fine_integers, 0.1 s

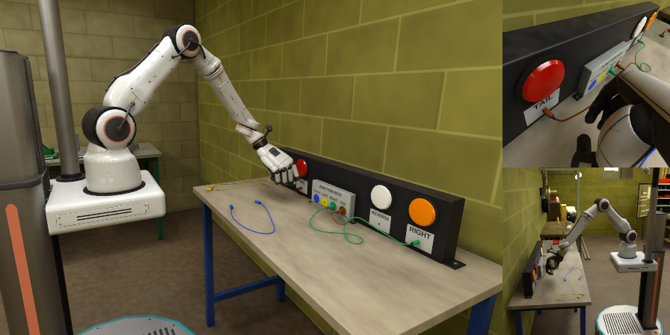R 719 90 64, 28 17 -95, 36 -93 -6, 10, tips 24 45 155, 25 89 157, 9 62 105, -14 57 94, -30 55 84. Base. Camera 23 -972 452, 44 87 -24, 89 -45 1
71924,8989,6352,-29395,-5372,-4683,964,2411,4451,15476,2496,8927,15676,884,6164,10513,-1432,5729,9400,-3008,5526,8436,0,0,0

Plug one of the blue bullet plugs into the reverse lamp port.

70761,8646,6403,-28718,-7602,-4023,1005,2382,4453,15476,2493,8889,15658,876,6212,10478,-1441,5742,9406,-2948,5518,8432,3,4,0
